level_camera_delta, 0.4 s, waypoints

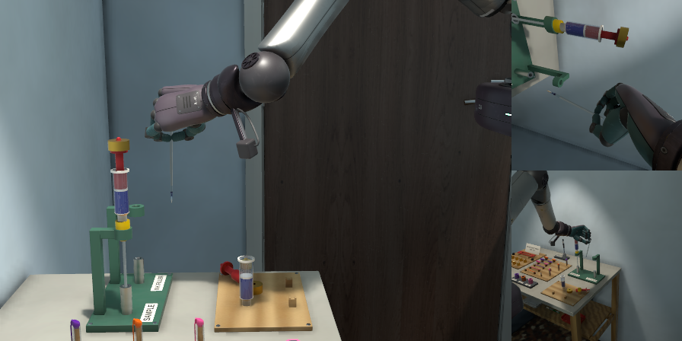R -151 178 1119, -27 51 82, -96 -5 -29, 0, tips 18 38 106, 19 52 108, 7 44 67, -10 41 60, -21 40 54. Base. Camera 446, 0 21 98, 100 1 0

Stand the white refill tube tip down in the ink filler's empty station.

R443483489534494507500t500504498i501497498m500500498r499501498l500500499 B500500500
